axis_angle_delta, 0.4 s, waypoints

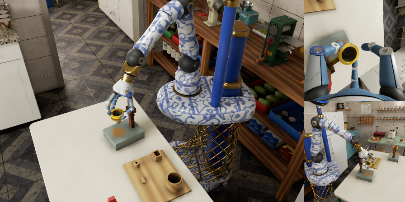R 440 342 167, 39 35 -85, 89 -39 25, 55, tips 0 -39 147, 24 14 144, -33 21 146. Base. Camera 355 1331 995, -6 -79 -62, -100 8 0

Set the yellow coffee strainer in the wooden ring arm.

position: 0.0 0.0 0.0; rotation: -0.43 -0.87 0.22 0.9; gripper: 6.1; thumb: 0.0 -0.4 0.0; index: 0.3 0.2 0.0; middle: -0.3 0.2 0.0
base: 0.0 0.0 0.0
